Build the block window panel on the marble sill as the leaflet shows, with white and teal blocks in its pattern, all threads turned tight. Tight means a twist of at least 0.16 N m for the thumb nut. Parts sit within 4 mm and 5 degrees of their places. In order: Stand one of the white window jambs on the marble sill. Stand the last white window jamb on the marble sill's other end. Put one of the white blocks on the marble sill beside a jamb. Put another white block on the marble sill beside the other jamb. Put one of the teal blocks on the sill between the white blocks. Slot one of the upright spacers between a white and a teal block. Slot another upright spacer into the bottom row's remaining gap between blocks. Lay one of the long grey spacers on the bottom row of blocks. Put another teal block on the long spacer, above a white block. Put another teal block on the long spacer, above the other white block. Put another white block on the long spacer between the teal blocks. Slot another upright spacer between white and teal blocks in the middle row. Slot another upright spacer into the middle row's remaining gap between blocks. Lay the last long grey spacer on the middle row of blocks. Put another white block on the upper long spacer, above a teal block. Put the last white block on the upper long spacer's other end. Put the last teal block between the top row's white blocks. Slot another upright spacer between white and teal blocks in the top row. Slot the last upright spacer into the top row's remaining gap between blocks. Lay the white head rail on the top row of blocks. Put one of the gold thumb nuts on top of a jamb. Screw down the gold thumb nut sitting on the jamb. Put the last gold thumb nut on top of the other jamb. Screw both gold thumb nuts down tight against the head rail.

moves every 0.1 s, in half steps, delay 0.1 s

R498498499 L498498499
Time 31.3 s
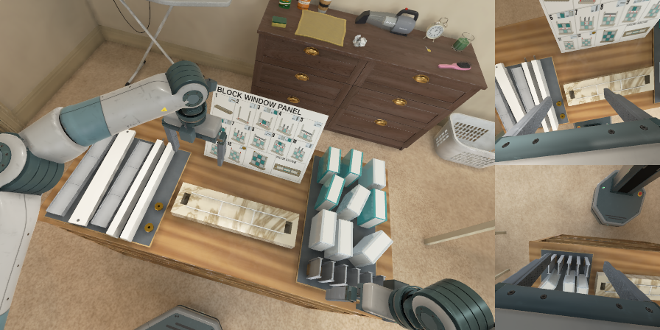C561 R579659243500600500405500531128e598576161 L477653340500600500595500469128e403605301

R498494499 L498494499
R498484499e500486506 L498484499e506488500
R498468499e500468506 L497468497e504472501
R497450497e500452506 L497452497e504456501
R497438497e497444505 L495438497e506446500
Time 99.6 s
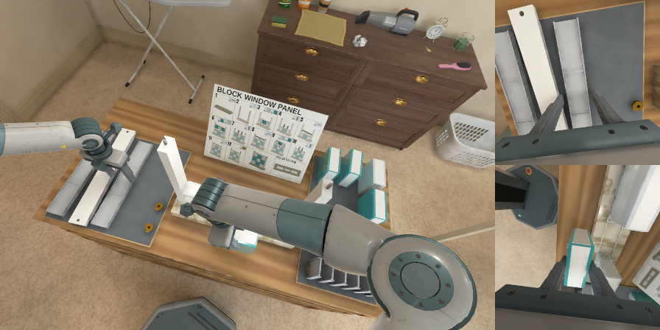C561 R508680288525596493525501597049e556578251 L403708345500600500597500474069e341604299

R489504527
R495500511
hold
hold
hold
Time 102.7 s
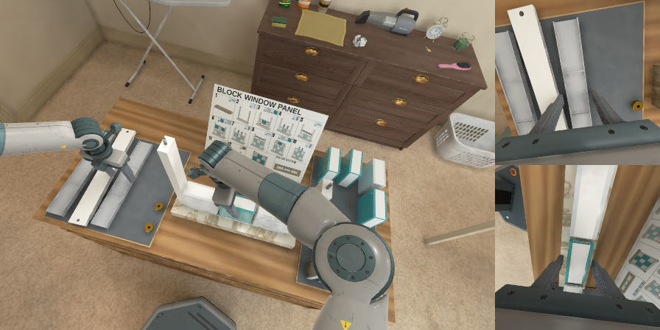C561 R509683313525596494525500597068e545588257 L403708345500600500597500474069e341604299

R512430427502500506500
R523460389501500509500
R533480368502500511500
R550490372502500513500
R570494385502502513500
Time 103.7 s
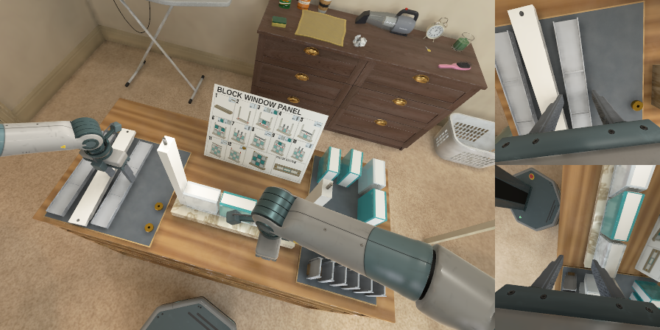C561 R532670280513599498526499597068e585572231 L403708345500600500597500474069e341604299

R632508461501500509500
R632510461501500509500
R631516459502500511500e573528397
R613530462504502509500
R584554464503502508500
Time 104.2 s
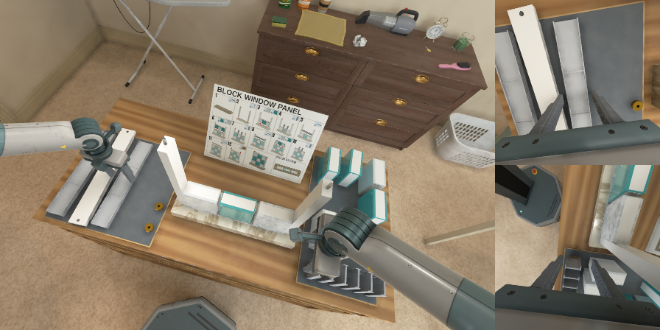C561 R558672273505600499525500597068e606577207 L403708345500600500597500474069e341604299

R549566473502500506500
R523566485
R507546493
R501524497
hold
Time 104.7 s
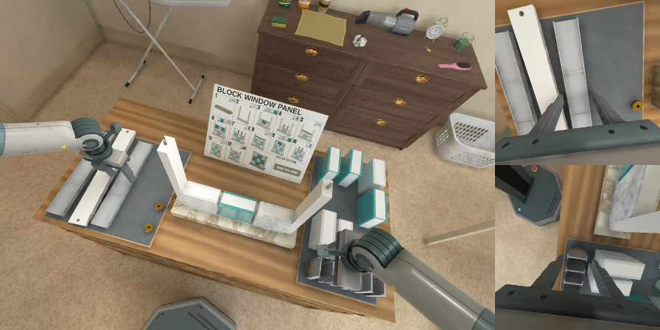C561 R573685267500600500526500597068e612586198 L403708345500600500597500474069e341604299

R501500497
hold
hold
hold
hold
hold
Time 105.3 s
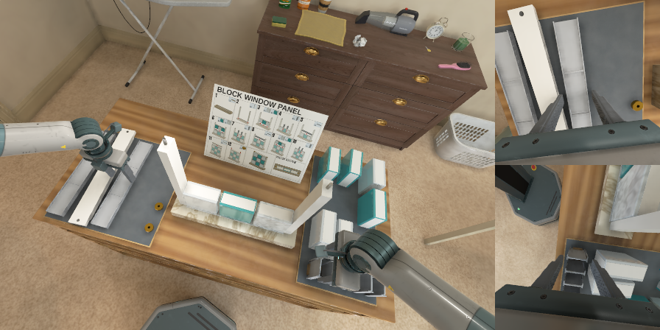C561 R573686267500600500526500597068e612587198 L403708345500600500597500474069e341604299

hold
R499512498
R496528498
R498548497
R498556497
R501556497e495530518
R501546497
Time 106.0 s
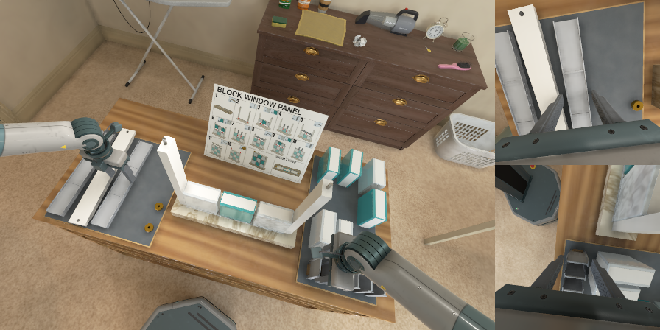C561 R572693267500600500526500597068e612591200 L403708345500600500597500474069e341604299

R501528497
hold
R501502497
hold
hold
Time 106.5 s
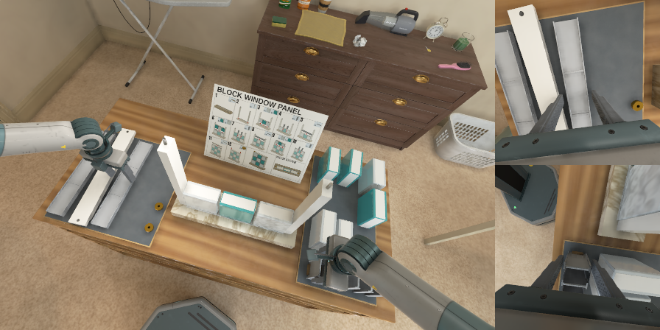C561 R572699267500600500526500597068e612594202 L403708345500600500597500474069e341604299

R499498498500500500460
R501498497500500500460
R501498497500500500460
R501498497500500500490
R501498497502500499490
R501498497502500499490
R501488497
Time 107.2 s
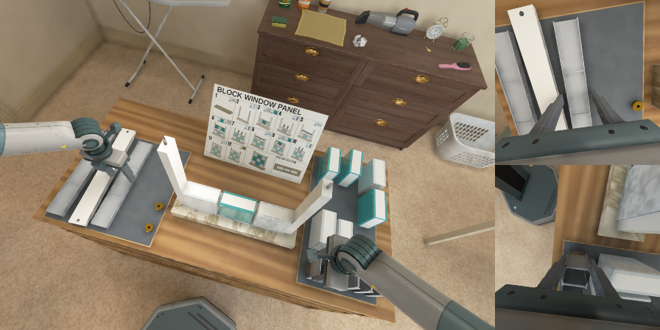C561 R572699267500600500526500597056e612594202 L403708345500600500597500474069e341604299

R501466497
R499436498
R501408497
R499386496
R499370496e496426479
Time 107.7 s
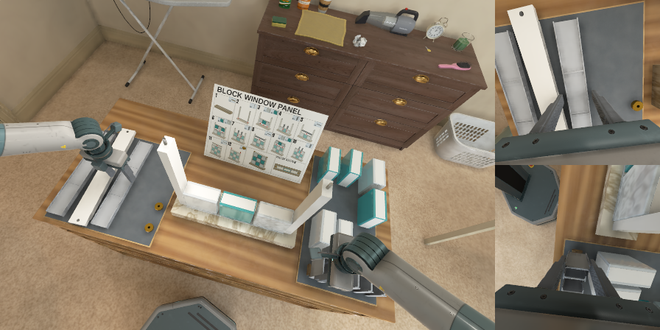C561 R572691267500600501526499597056e612589200 L403708345500600500597500474069e341604299

R498364497e492424481
R497362499e487424484
R473382506
R433414518
R394450529
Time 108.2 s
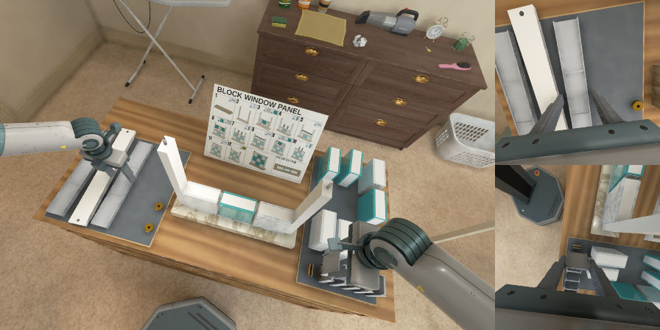C561 R572665267501600501526499597056e611573195 L403708345500600500597500474069e341604299

R373472536e440470592
R367482537e434474596
R364484537e428476595
R365484536e422484596
R367486537e419486591
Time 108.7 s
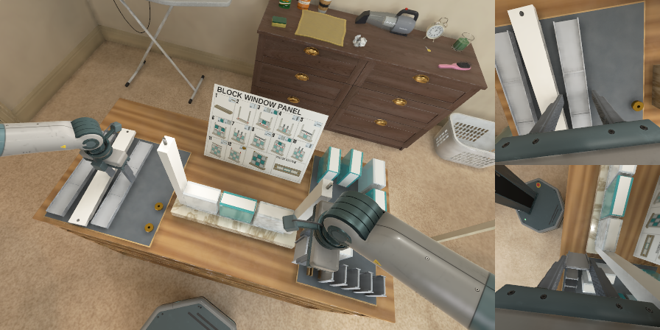C561 R549655275501600500526500597056e598566212 L403708346500600500597500474069e341604299

R367486537e413488590
R367486537e408490586
R368484539e403492582
R370486542e397496580
R381490556e396506575
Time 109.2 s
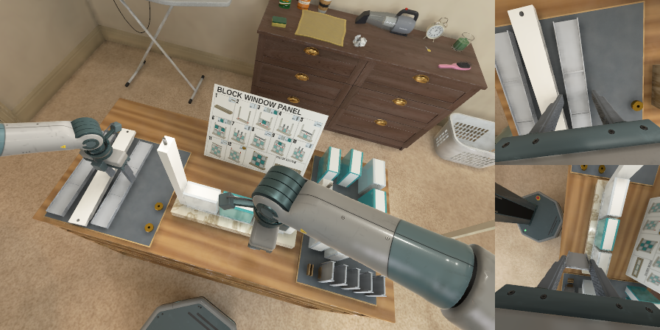C561 R517652284501600500526500597056e579562231 L403708345500600500597500474069e341604299

R399494576e397518572
R425500597e405532567
R452504613e412540560
R474510613
R487520604
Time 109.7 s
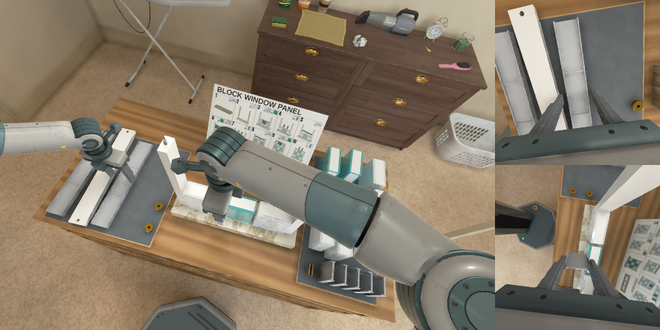C561 R496651302501600499526500597056e558566247 L403708345500600500597500474069e341604299

R494528578
R498536544
R501532516
R503520501
hold
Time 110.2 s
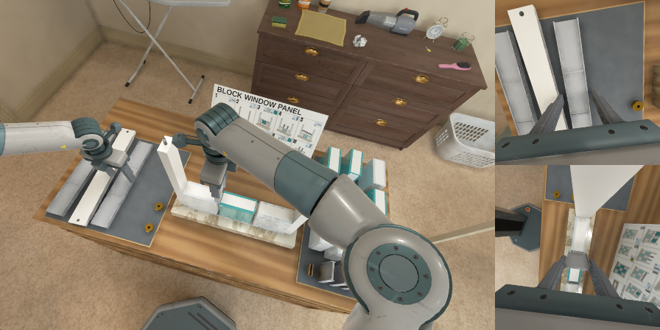C561 R493658318500600500526500597056e548574253 L403708345500600500597500474069e341604299

hold
hold
hold
R501504497
R501510497498498501500
R501516497
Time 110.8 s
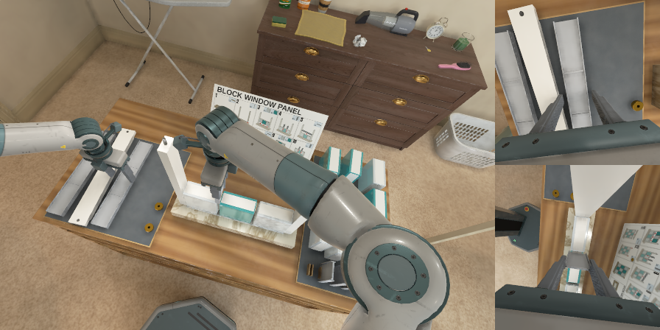C561 R494659318500600500526499597056e548575253 L403708345500600500597500474069e341604299

R501518497
R501518497
R501520497
R501530494
R502542496
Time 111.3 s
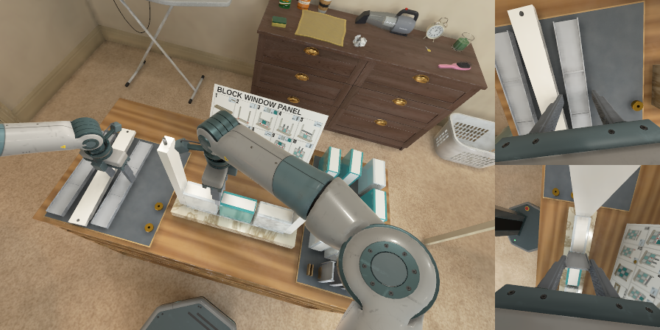C561 R494663318500600499525501597056e548578254 L403708345500600500597500474069e341604299

R502556496
R501562497
R499566496
R499566496
R501566497
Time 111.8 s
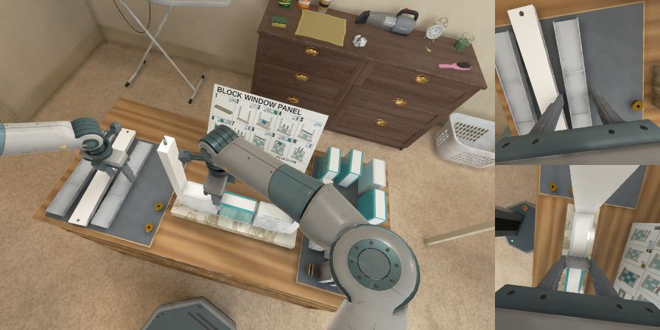C561 R494675318500600499525501597056e548585256 L403708345500600500597500474069e341604299

R501562497
R501554497
R501542497
R499524496
R501510497
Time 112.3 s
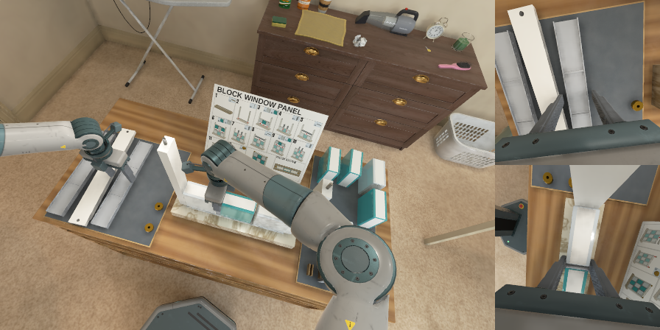C561 R494688318500600499525501597056e547593257 L403708345500600500597500474069e341604299

hold
hold
hold
R501502497500500500513
hold
